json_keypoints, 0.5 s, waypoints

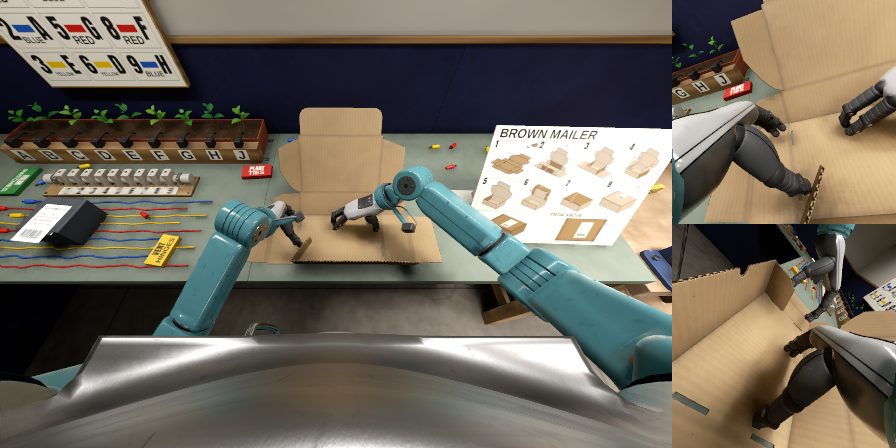R 437 -56 15, 7 2 -100, 8 100 3, 96, tips 15 -12 122, 21 105 124, 4 106 126. L 409 108 48, 0 -37 -93, -94 -31 13, 83, tips 15 2 124, 21 -96 125, 4 -96 125. Base. Head 0 57. Camera 93 -1 566, 54 0 -84, 0 -100 0
{"right": {"points": [428.8, -58.5, 134.8, 433.0, -113.4, 13.4, 442.0, 2.2, 16.9], "thumb": [15.3, -11.8, 122.2], "index": [21.3, 105.4, 124.3], "middle": [4.2, 106.2, 125.9]}, "left": {"points": [408.9, 153.3, 159.5, 360.2, 92.4, 54.8, 456.9, 124.3, 41.7], "thumb": [14.6, 1.6, 124.4], "index": [21.1, -96.0, 125.5], "middle": [3.9, -96.1, 125.4]}, "base": [0.0, 0.0, 0.000], "head": [0.001, 0.999]}

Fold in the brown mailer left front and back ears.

{"right": {"points": [427.0, -57.6, 121.3, 429.5, -112.1, 1.6, 437.2, -4.3, 1.4], "thumb": [14.6, -7.4, 123.1], "index": [21.3, 106.1, 123.7], "middle": [6.6, 101.6, 127.4]}, "left": {"points": [403.1, 231.6, 154.5, 352.2, 174.1, 49.0, 452.7, 194.6, 39.5], "thumb": [15.0, 2.4, 124.3], "index": [21.0, -96.2, 125.5], "middle": [4.0, -96.3, 125.4]}, "base": [0.1, 0.0, 0.000]}
